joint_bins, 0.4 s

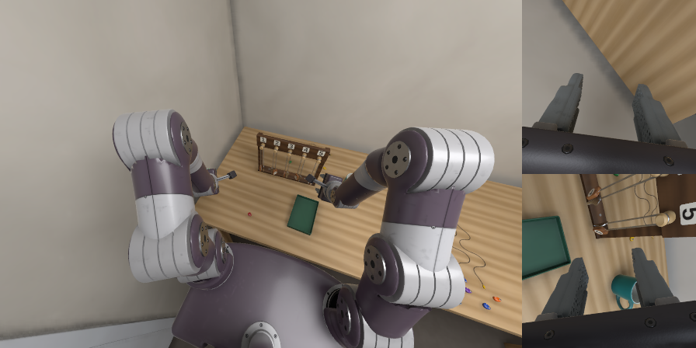R joints -13 24 8 136 -2 -32 104, 475 -91 1033, 67 17 -72, 73 -5 68, 50. L joints 28 -7 47 129 1 -28 90, 362 348 1018, 56 30 -77, -68 -36 -64, 57. Torso joints 767. Camera 12 24 1635, 57 18 -80, 31 -95 0

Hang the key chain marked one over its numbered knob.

165 123 141 142 130 108 91 147 128 128 128 128 128 128 128 153 128
